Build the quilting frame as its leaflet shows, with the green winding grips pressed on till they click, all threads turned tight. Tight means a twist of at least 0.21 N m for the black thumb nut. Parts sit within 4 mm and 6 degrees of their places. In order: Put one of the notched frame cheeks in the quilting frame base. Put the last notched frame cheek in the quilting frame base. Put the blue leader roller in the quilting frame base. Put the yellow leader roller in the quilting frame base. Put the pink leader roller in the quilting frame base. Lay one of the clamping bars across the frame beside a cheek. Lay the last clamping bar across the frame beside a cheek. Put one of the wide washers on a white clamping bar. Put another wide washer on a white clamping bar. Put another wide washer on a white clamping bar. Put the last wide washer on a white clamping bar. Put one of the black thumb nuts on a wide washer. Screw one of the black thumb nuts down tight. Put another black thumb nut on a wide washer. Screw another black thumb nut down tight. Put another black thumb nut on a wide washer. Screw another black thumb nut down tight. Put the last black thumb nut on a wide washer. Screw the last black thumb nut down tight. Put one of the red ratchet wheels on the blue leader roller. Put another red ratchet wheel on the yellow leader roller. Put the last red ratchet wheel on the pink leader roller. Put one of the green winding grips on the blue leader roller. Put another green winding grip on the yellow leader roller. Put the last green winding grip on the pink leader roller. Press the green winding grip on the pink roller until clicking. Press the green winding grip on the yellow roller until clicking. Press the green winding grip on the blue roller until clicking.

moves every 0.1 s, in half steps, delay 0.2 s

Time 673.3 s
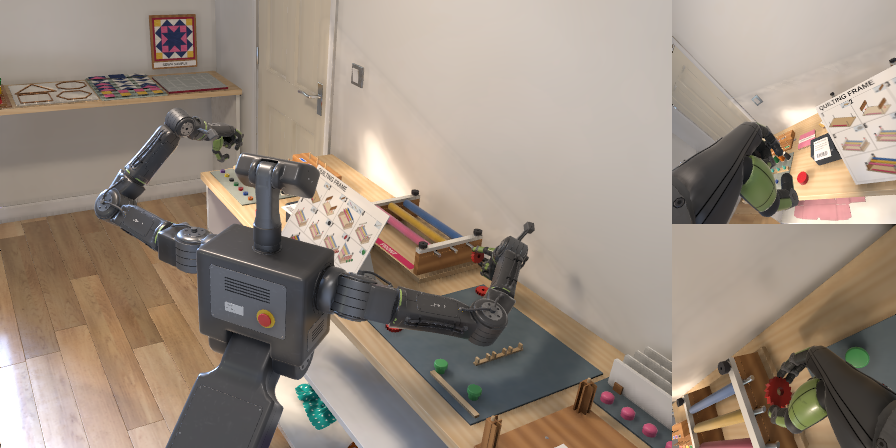C526 R623737699448514584553583519039t515519624i524573625m506573625r490543556l478542551e597723587 L430678728527591532442542430016t517474607i517431608m506456574r490460566l478461560e359700671

R500512536513506512500
R498504513506504504500
hold
hold
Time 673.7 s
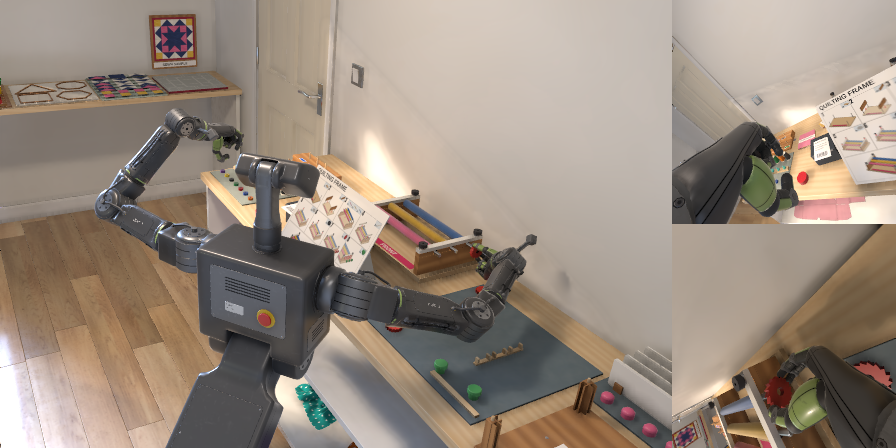C526 R624740708451500587545585526039t515519624i524573625m506573625r490543556l478542551e595727595 L430678728527591532442542430016t517474607i517431608m506456574r490460566l478461560e359700671

hold
hold
hold
R497498499
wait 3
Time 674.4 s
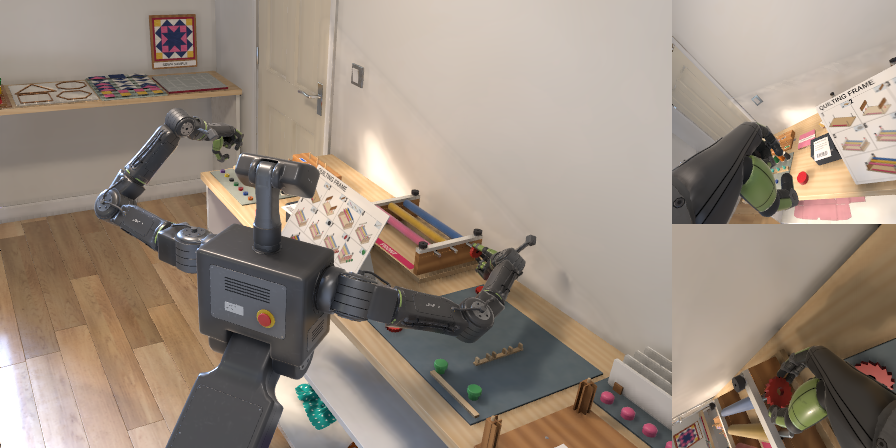C526 R624740708451500587546585526039t515519624i524573625m506573625r490543556l478542551e594728595 L430678728527591532442542430016t517474607i517431608m506456574r490460566l478461560e359700671

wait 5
R498496501
R497496503
R496494506
R496494508
R496496508
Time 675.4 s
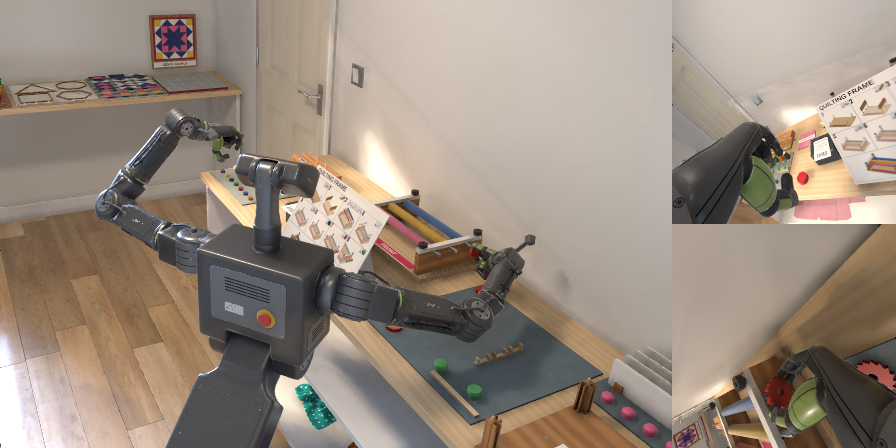C526 R623740709451500587546585526039t515519624i524573625m506573625r490543556l478542551e594728596 L430678728527591532442542430016t517474607i517431608m506456574r490460566l478461560e359700671

R496498506
R495498504
R495498504
R496498506
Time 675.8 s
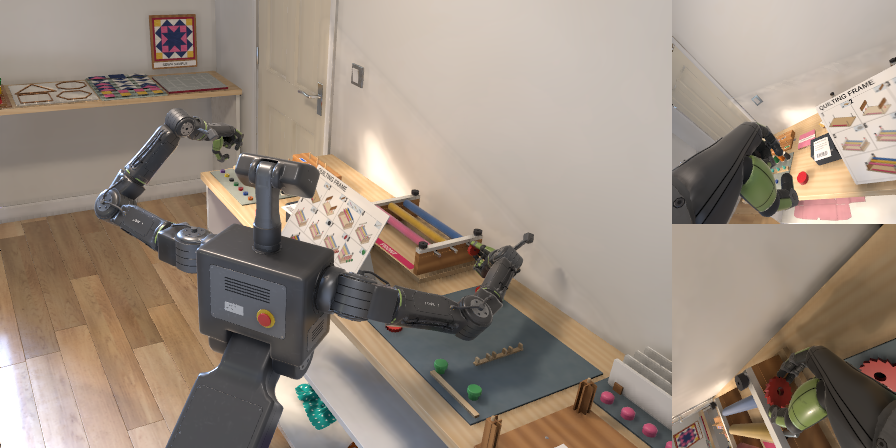C526 R622740711451500587546585526039t515519624i524573625m506573625r490543556l478542551e594728597 L430678728527591532442542430016t517474607i517431608m506456574r490460566l478461560e359700671

R496498506
R494498506
R495496508
R495496508
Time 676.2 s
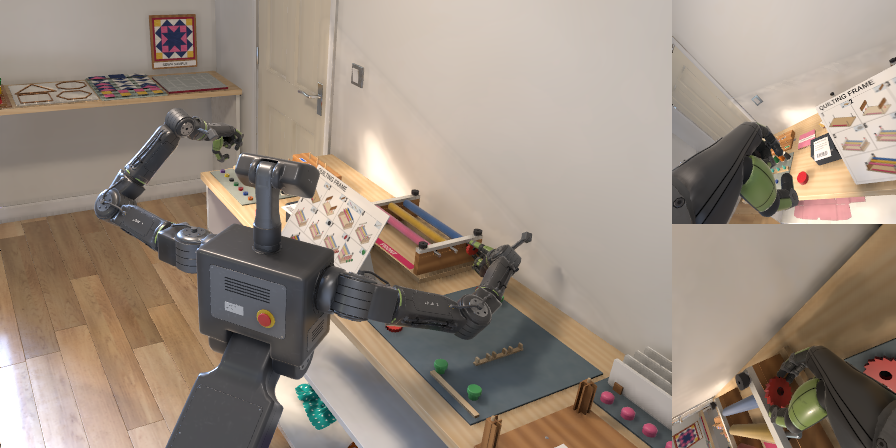C526 R621740712451500587546585526039t515519624i524573625m506573625r490543556l478542551e594728598 L430678728527591532442542430016t517474607i517431608m506456574r490460566l478461560e359700671

R494496506
R494498506
R495498508
R495498508
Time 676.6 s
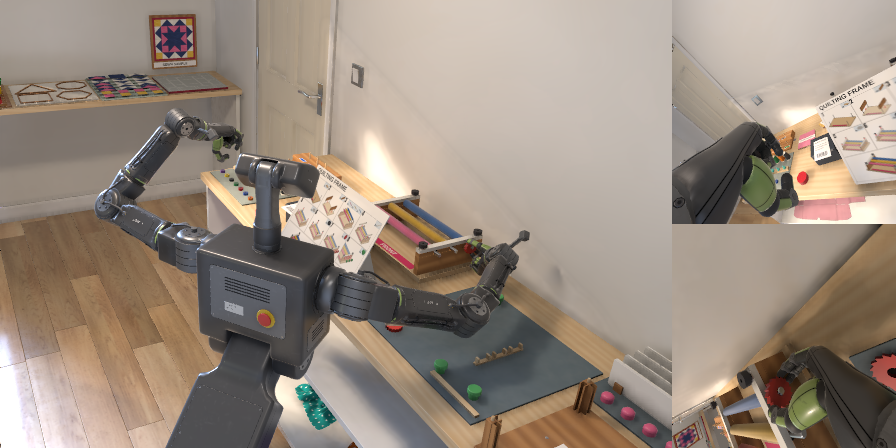C526 R620740714451500587546585526039t515519624i524573625m506573625r490543556l478542551e593728600 L430678728527591532442542430016t517474607i517431608m506456574r490460566l478461560e359700671

R494498506t502521496i498489498
R497498503
hold
R499498498
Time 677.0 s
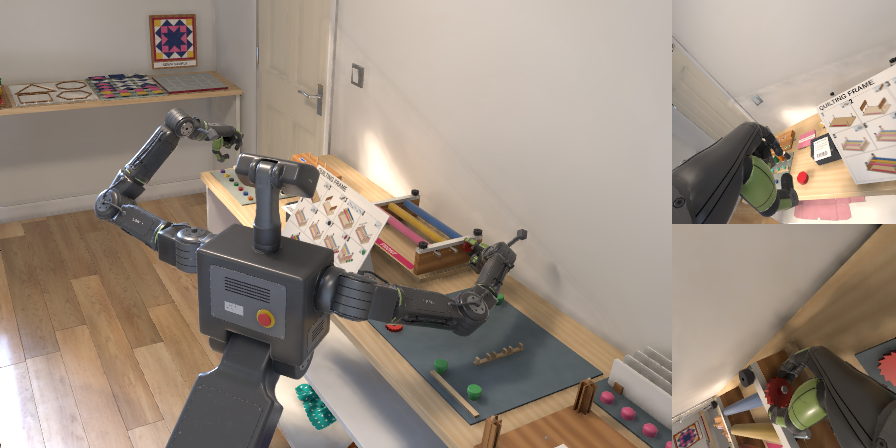C526 R619740716451500587546585526039t515519624i523573625m506573625r490543556l478542551e592728602 L430678728527591532442542430016t517474607i517431608m506456574r490460566l478461560e359700671

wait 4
R501496497
hold
hold
Rt501519496i499490498m501492498
Rt501508499i499495499m500496499
Rt500499500i500501500m500501500
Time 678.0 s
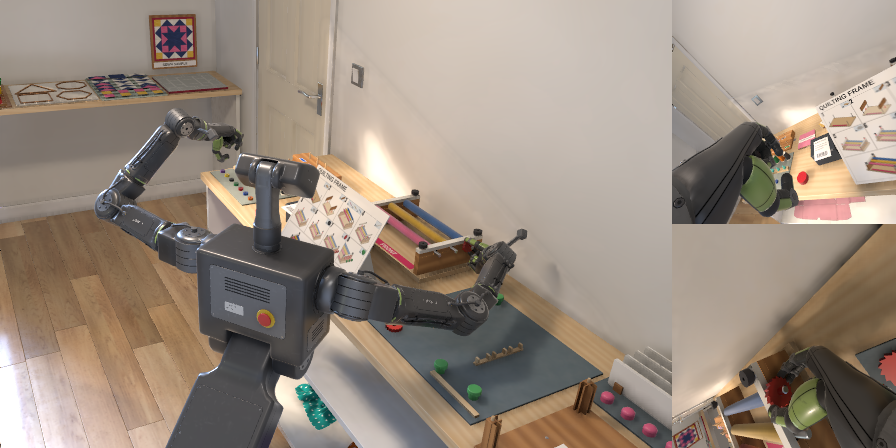C526 R619740716451500587546585526039t515519624i523573626m506573625r490543556l478542551e593728602 L430678728527591532442542430016t517474607i517431608m506456574r490460566l478461560e359700671

Rt500497500i500503500m499502500
Rt500496500i500504500m500504500
R499498498t500495500i500506500m500506500r500499502l500499501
Rt500497500i500504500r500498506l500500503
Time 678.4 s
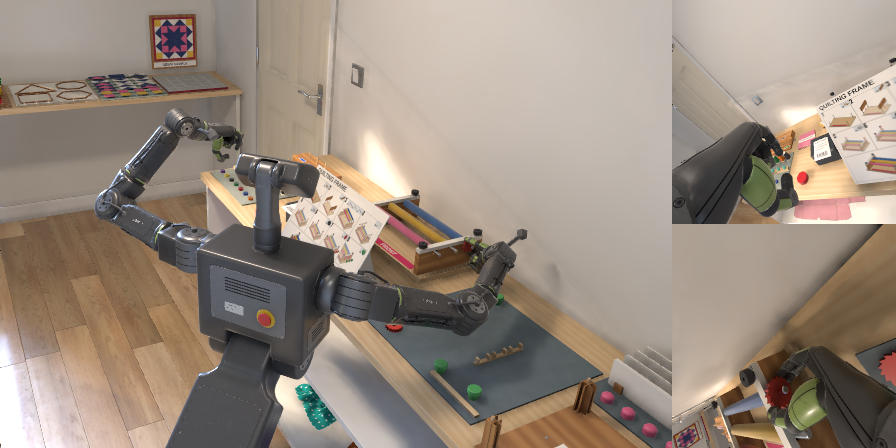C526 R619740716451500587546585526045t515516625i523576626m506576625r490543556l478542551e593728602 L430678728527591532442542430016t517474607i517431608m506456574r490460566l478461560e359700671

Rr500498504l500499504
Rr500497504
Rm500499500r500498504l501498505
hold
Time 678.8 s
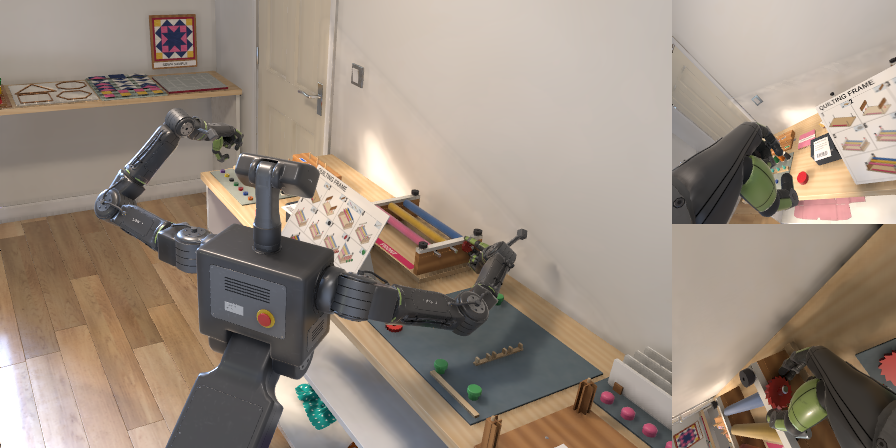C526 R619740716451500587546585526052t515513625i523580626m506581625r490541561l478541555e593728602 L430678728527591532442542430016t517474607i517431608m506456574r490460566l478461560e359700671

hold
Rr500500502l500500502
R502498493t500497500i500504500m500504500
R511498477r500501501
R522496460497500497500r500501501
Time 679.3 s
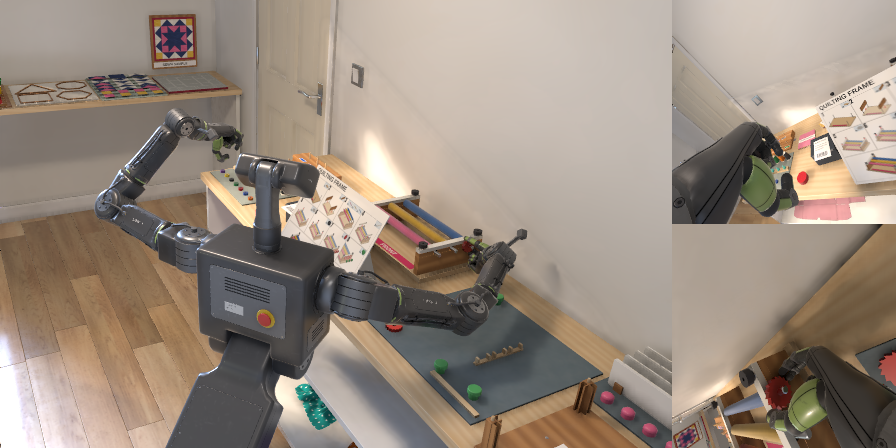C526 R619740716451500587546585526052t515513625i523580626m506580625r490539565l478539559e593728601 L430678728527591532442542430016t517474607i517431608m506456574r490460566l478461560e359700671

R524496455493498492500
R521494458484494485500
R514496469472490474500e513458500
R508494480461486463500
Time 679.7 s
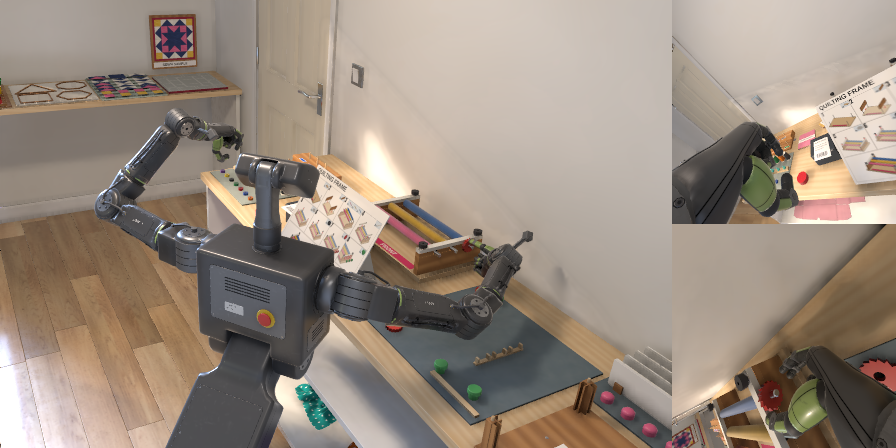C526 R623740710451503587548584524058t515510625i523584626m506584625r490540566l478539560e594727596 L430678728527591532442542430016t517474607i517431608m506456574r490460566l478461560e359700671

R503496484455484457500
R496498484452484456500
R496498478452486456500
R495498474454486455500
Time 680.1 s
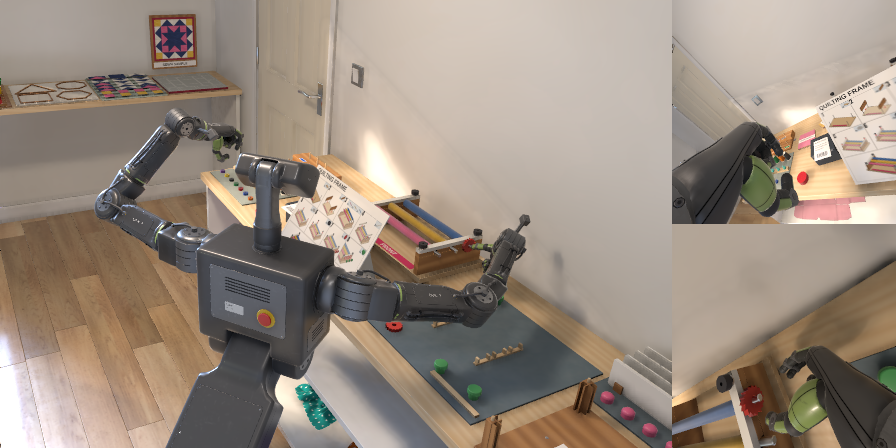C526 R625741704449544574569572505059t515510625i523584626m506584625r490540566l478539560e596715601 L430678728527591532442542430016t517474607i517431608m506456574r490460566l478461560e359700671

R495500468454484455500
R495504462452484456500
R495506457452484456500
R496512455453484458500e499478503
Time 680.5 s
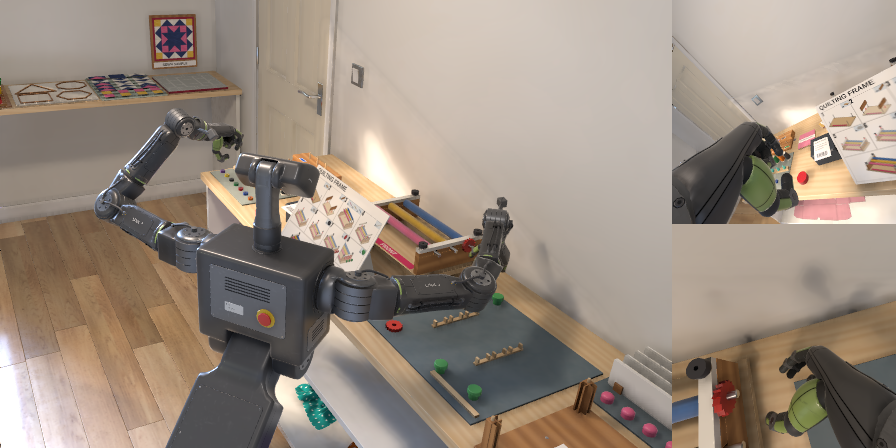C526 R625743696464581546590544493059t515510625i523584626m506584625r490540566l478539560e595709604 L430678728527591532442542430016t517474607i517431608m506456574r490460566l478461560e359700671

R498518452455486459500e500488500
R500522458461488463500e499500503
R498526471472490474500e498506507
R497522486481494483500e496506508
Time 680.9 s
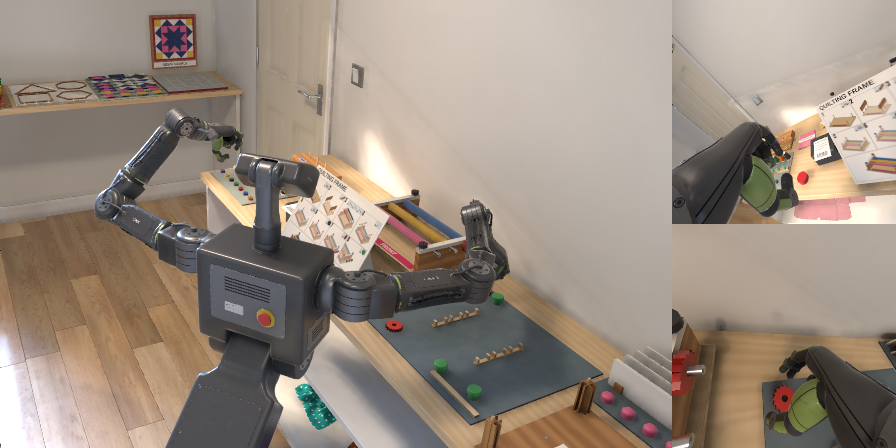C526 R625746687487598516599515493059t515510625i523584626m506584625r490540566l478539560e595706605 L430678728527591532442542430016t517474607i517431608m506456574r490460566l478461560e359700671

R498512494491496493500e498504505
Re499498504
R501498496500500500500
hold
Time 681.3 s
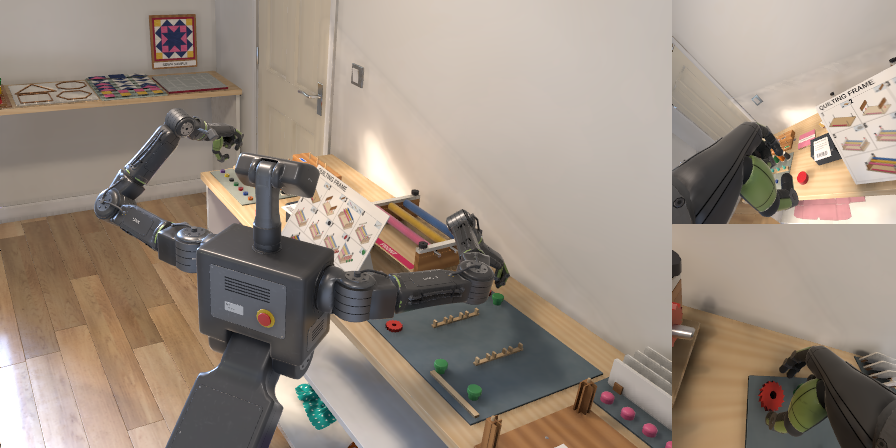C526 R625751682500600500600500498059t515510625i523584626m506584625r490540566l478539560e595707606 L430678728527591532442542430016t517474607i517431608m506456574r490460566l478461560e358700671

hold
R500498500
R500504500
R499508498
R499508498
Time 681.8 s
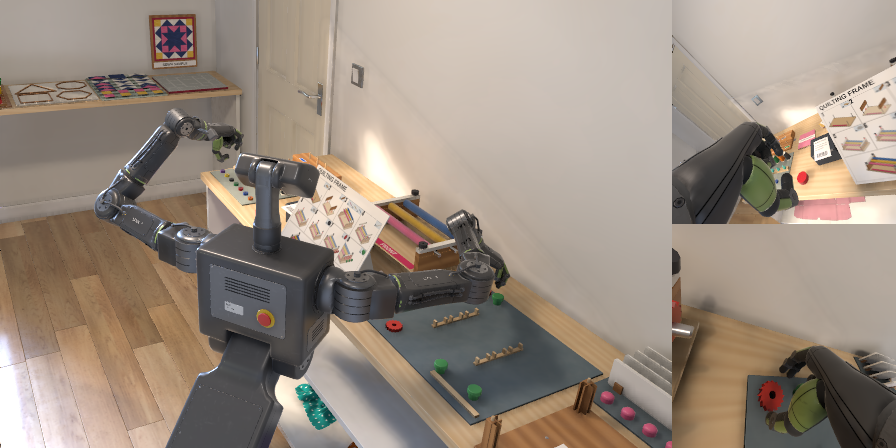C526 R626751682500600500600500498059t515510625i523584626m506584625r490540566l478539560e595707606 L430678728527591532442542430016t517474607i517431608m506456574r490460566l478461560e359700671

R499508498
R499510498
R499510498
R499508498
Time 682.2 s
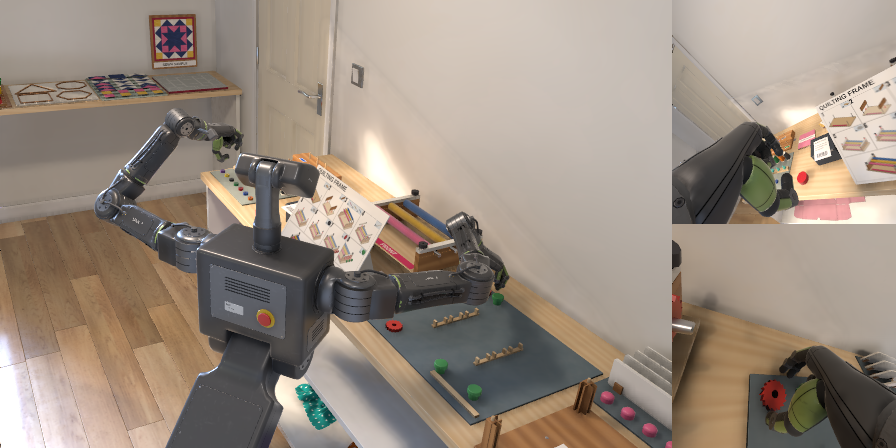C526 R625753682500600500600500498059t515510625i523584626m506584625r490540566l478539560e595708606 L430678728527591532442542430016t517474607i517431608m506456574r490460566l478461560e359700671

R499506498
R499506498
R501508497
R501508497
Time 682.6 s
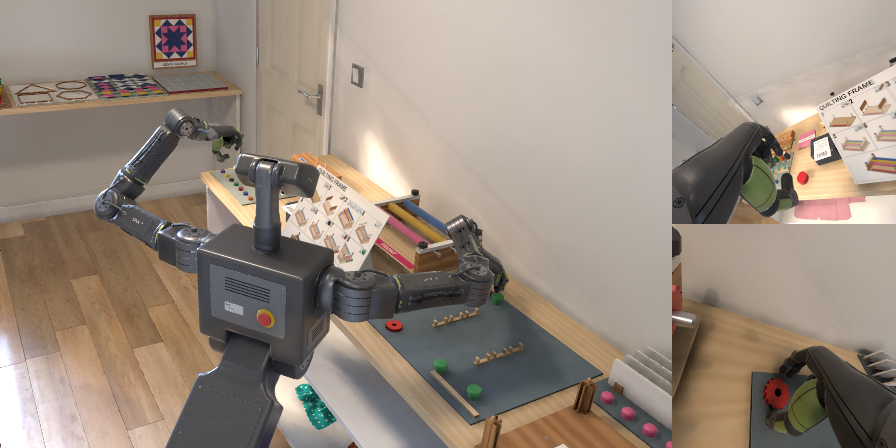C526 R625756682500600500600500498059t515510625i523584626m506584625r490540566l478539560e595709606 L430678728527591532442542430016t517474607i517431608m506456574r490460566l478461560e359700671

R499506498
R499506498
R499498498
Rt501499500m501501500
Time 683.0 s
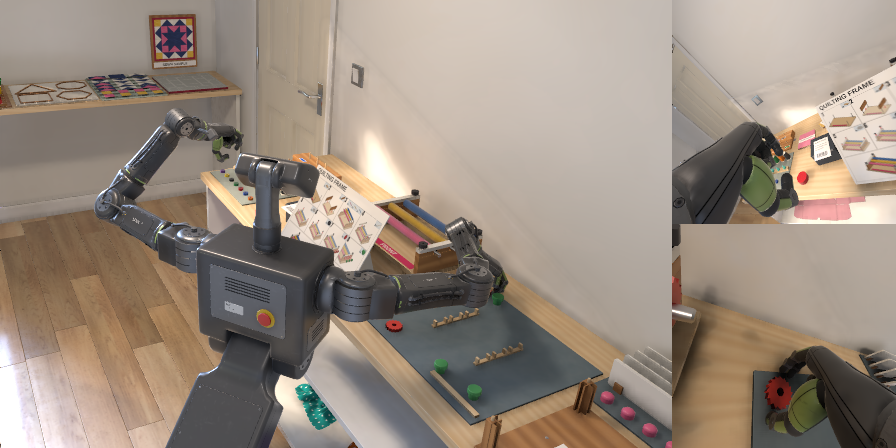C526 R625757682500600500600500498059t515510624i523584626m506584625r490540566l478539560e595710606 L430678728527591532442542430016t517474607i517431608m506456574r490460566l478461560e359700671

hold
hold
hold
hold
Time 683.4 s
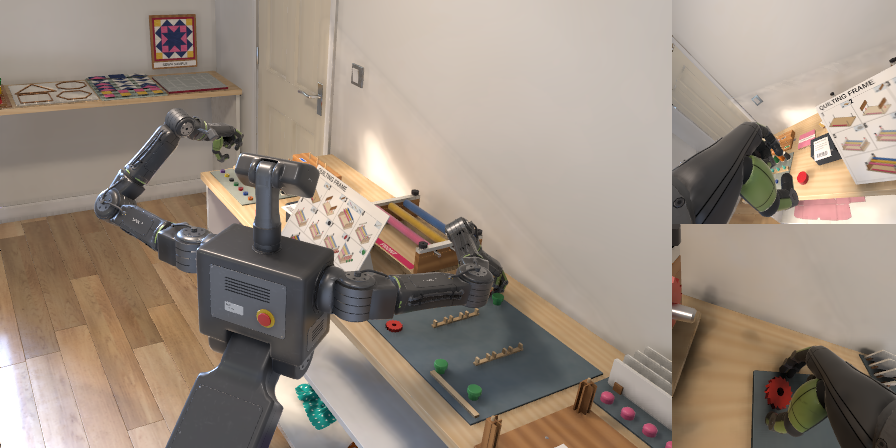C526 R625757682500600500600500498060t515510624i523584626m507584625r490540566l478539560e595710606 L430678728527591532442542430016t517474607i517431608m506456574r490460566l478461560e359700671

Rt500505500i500496500m500495500
hold
Ri500495500
Rt500504500i500495500m500495500
Rt500504500i500495500m500495500
Rt500504500i500495500m500495500
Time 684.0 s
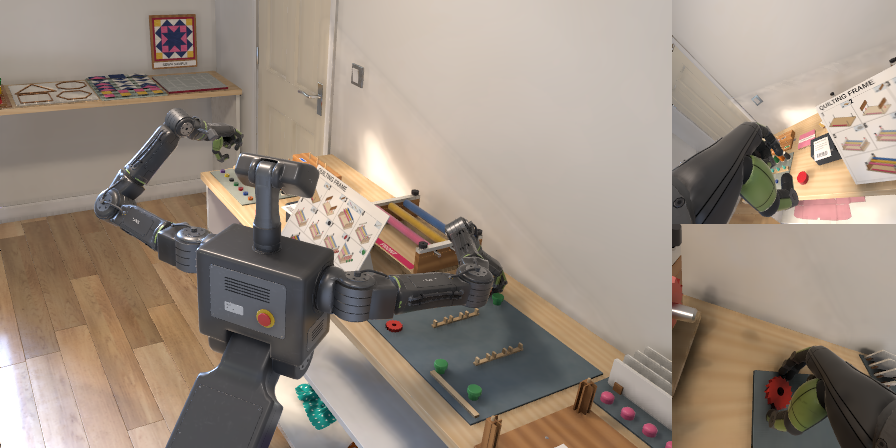C526 R625757682500600500600500498051t515514625i523579626m507579625r490540566l478539560e595710606 L430678728527591532442542430016t517474607i517431608m506456574r490460566l478461560e359700671

Rt500504500i500494500m500495500
Rt500504500i500494500m500495500
Rt499500500i500494500m500498500
Rt500504499i500498499
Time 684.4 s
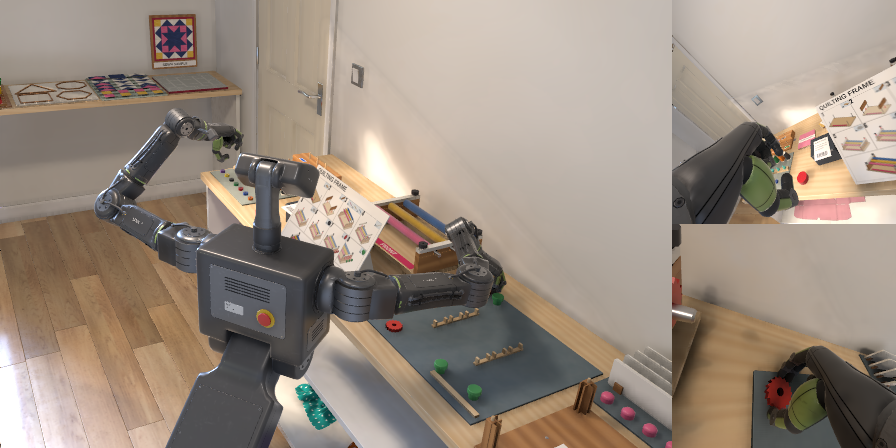C526 R625757682500600500600500498043t515516625i524574626m507573625r490540566l478539560e595710606 L430678728527591532442542430016t517474607i517431608m506456574r490460566l478461560e359700671

Rt501512498i500495498m499496498r500500498l501500498
R499500498501500502500t502520496i499492498m499492497r500500497
Rt502521496i499490498m499491497l501500497
R501498497t502521496i499489498m500491498r500500497
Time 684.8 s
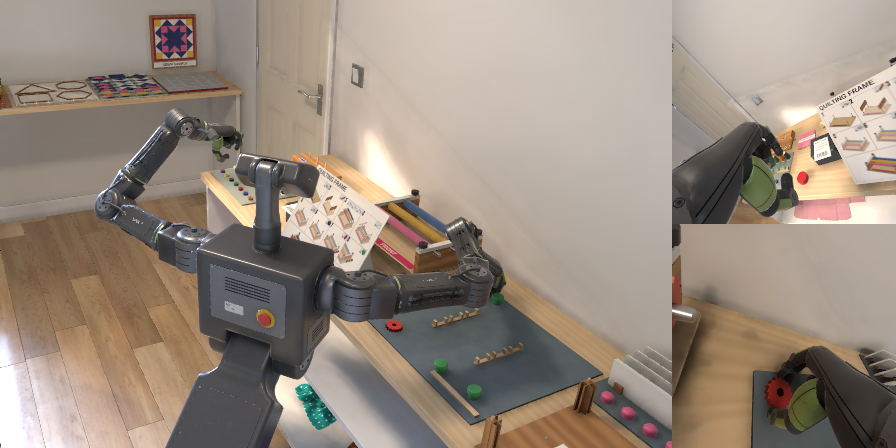C526 R625757682500600500600500498040t515517624i524573625m506572625r490540564l479539558e595710606 L430678728527591532442542430016t517474607i517431608m506456574r490460566l478461560e359700671

Rr500500497l501500497
hold
Rm500491497r500500497l500500498
R499488498l500500498
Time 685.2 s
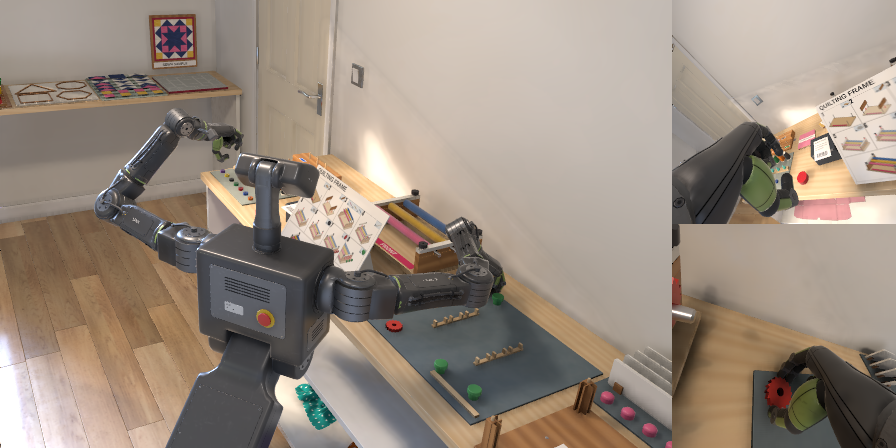C526 R625757682500600500600500498039t515518624i524572625m506572625r490540561l479540555e595710606 L430678728527591532442542430016t517474607i517431608m506456574r490460566l478461560e359700671

R499468498
R500450500503502503500r500501498l500501498
R498444501510504509500
R492450507519508519500
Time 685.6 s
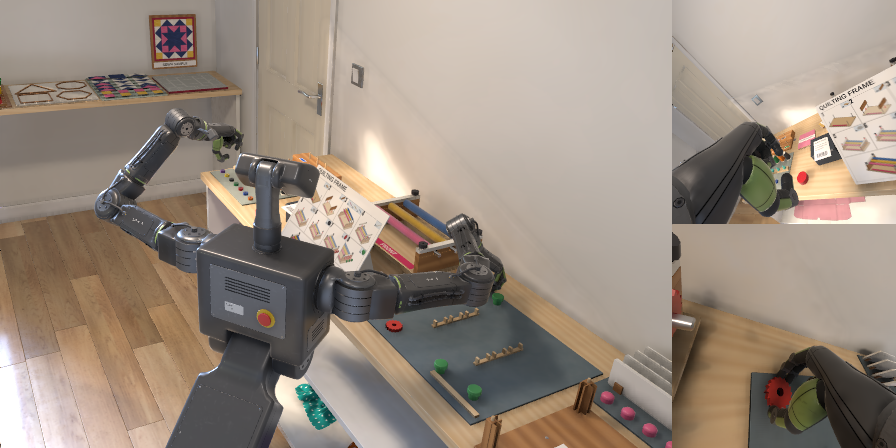C526 R625751682499600501600501497039t515518624i524572625m506572625r490540559l479540553e595708606 L430678728527591532442542430016t517474607i517431608m506456574r490460566l478461560e359700671

R483464519532512531500r499501498l500501499
R476476528541514538500
R475486530547514541500
R475492526547514543500r500502499l500501499e511516464
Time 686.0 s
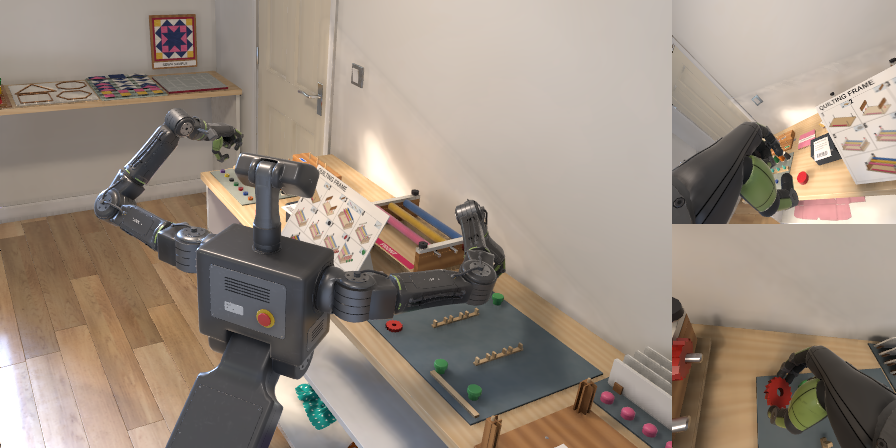C526 R622744686483597519598519492039t515518624i524572625m506572625r490541557l478541552e596706604 L430678728527591532442542430016t517474607i517431608m506456574r490460566l478461560e359700671

R478494521548516544500
R481496518548516544500
R483502512548514544500
R486502507548514544500
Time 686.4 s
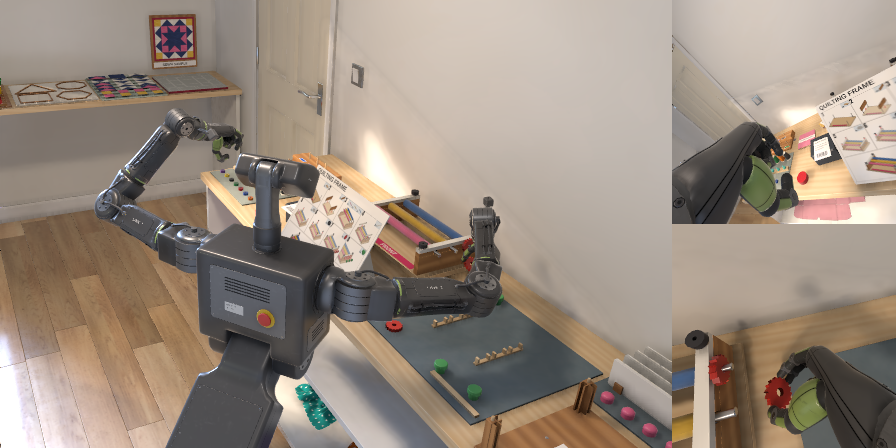C526 R615741694457570557583555496039t515518624i524572625m506572625r490543556l478542551e598712594 L430678728527591532442542430016t517474607i517431608m506456574r490460566l478461560e359700671

R489500504548516544500
R492500503545516543500
R492502503544514539500
R491502505538512533500
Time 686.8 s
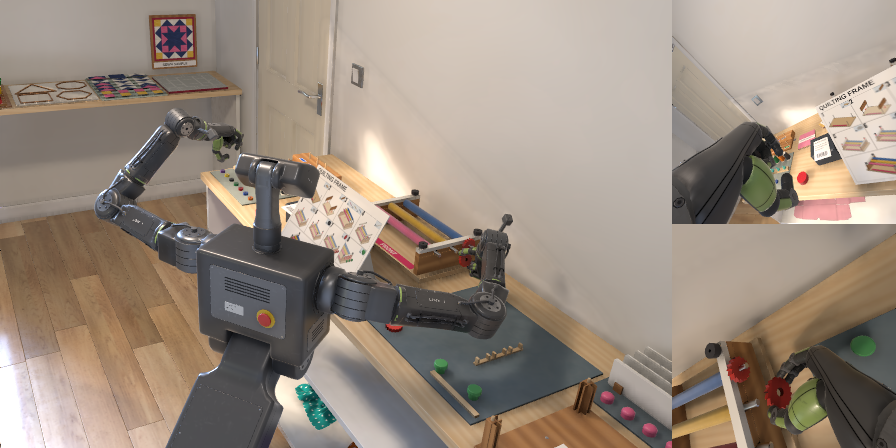C526 R613740697449529581561578511039t515518624i524572625m506572625r490543556l478542551e599720583 L430678728527591532442542430016t517474607i517431608m506456574r490460566l478461560e359700671

R489500510528510524500e496518484
R491500512516506515500e497512497
R496500506506502506500e499506503
R498498501503500501500
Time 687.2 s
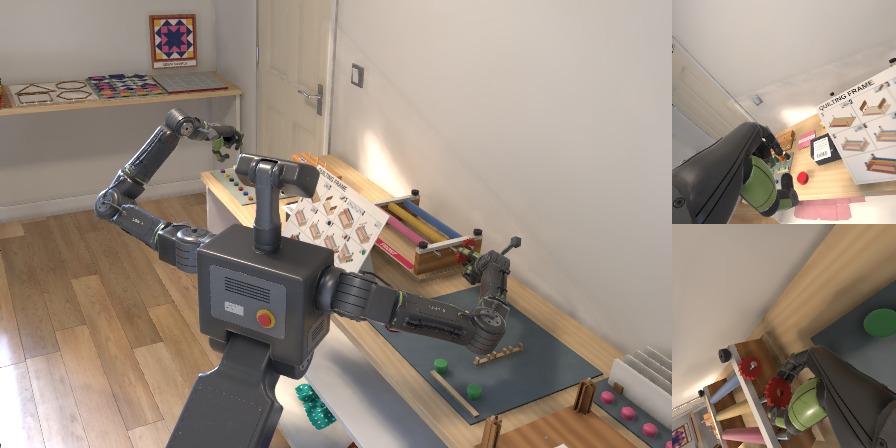C526 R611740699452503588548584524039t515518624i524572625m506572625r490543556l478542551e598724578 L430678728527591532442542430016t517474607i517431608m506456574r490460566l478461560e359700671

hold
hold
hold
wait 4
R498498501
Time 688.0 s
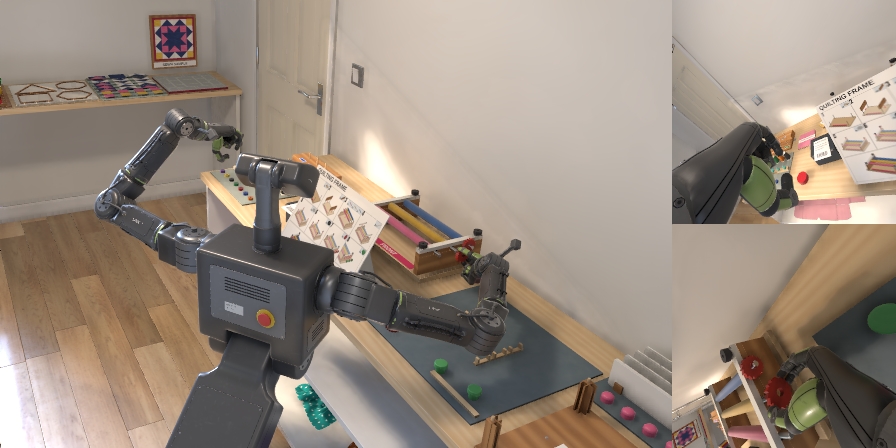C526 R611740699452500588547585525039t515518624i524572625m506572625r490543556l478542551e598725578 L430678728527591532442542430016t517474607i517431608m506456574r490460566l478461560e359700671

R495498504
R492500507
R492500507
R494498506
R494498506
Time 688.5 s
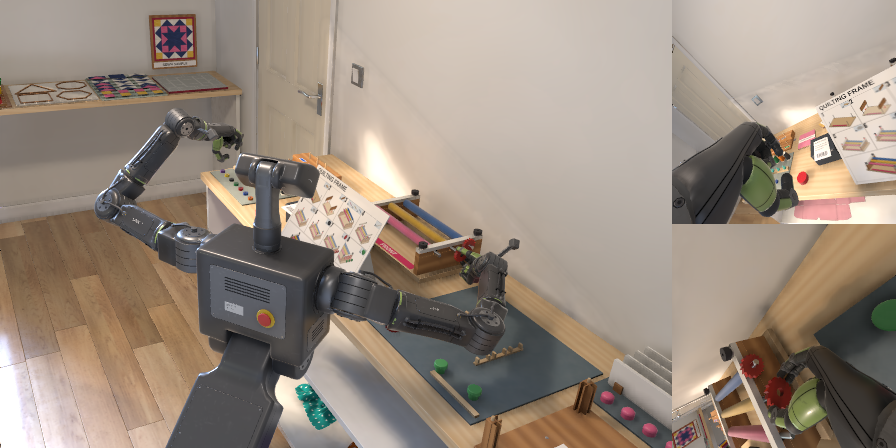C526 R610740701452500588547585525039t515518624i524572625m506572625r490543556l478542551e597725580 L430678728527591532442542430016t517474607i517431608m506456574r490460566l478461560e359700671

R494498506
R496498506
R496498506
R496498506
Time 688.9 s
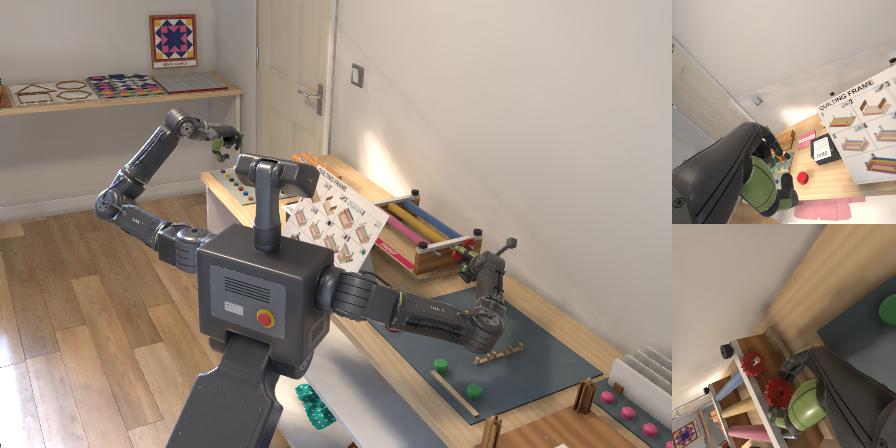C526 R609740703452500588547585525039t515518624i524572625m506572625r490543556l478542551e597725581 L430678728527591532442542430016t517474607i517431608m506456574r490460566l478461560e359700671

R496498506t503521496i498489498
R496498506
R495498508
R495498508
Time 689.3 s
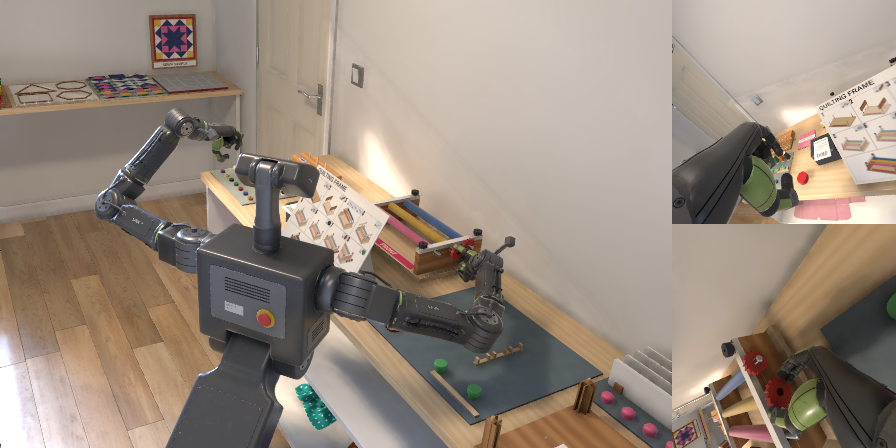C526 R608740704452500588547585525039t516518624i524572625m506572625r490543556l478542551e597726583 L430678728527591532442542430016t517474607i517431608m506456574r490460566l478461560e359700671

R495498508
R494498506
R494496506
R495496508
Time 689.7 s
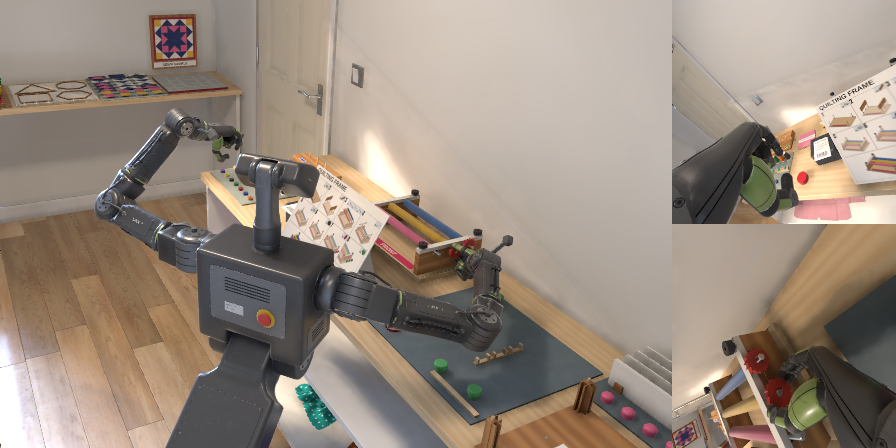C526 R607740706452500588547585525039t516518624i523573625m506572625r490543556l478542551e597726584 L430678728527591532442542430016t517474607i517431608m506456574r490460566l478461560e359700671

R495498508
R495498508
R494498506
Rt501521496
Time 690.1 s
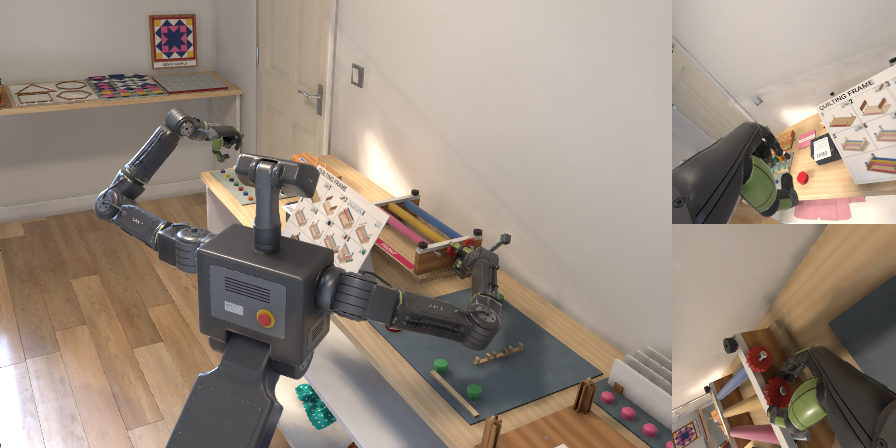C526 R606740708452500588547585525039t516518624i523573625m506572625r490543556l478542551e597726586 L430678728527591532442542430016t517474607i517431608m506456574r490460566l478461560e359700671

hold
hold
Rt500513498i499493499m500495499
Rt500502500i500499500m500499500
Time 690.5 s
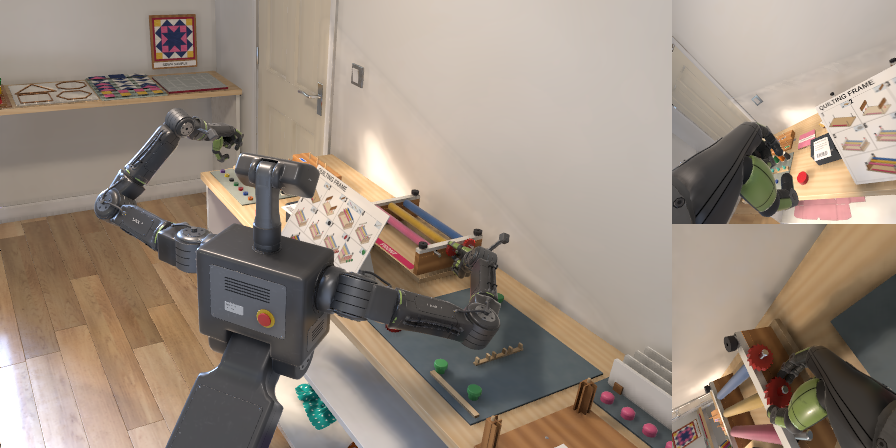C526 R605740709452500588547585525039t516518624i523573625m506572625r490543556l478542551e596727587 L430678728527591532442542430016t517474607i517431608m506456574r490460566l478461560e359700671

Rt500498500i500502500m500502500
Rt500496500i500504500m500504500
Rt500495500i500507500m500507500r500499501l500499501
Rm500507500r500499502l500500503
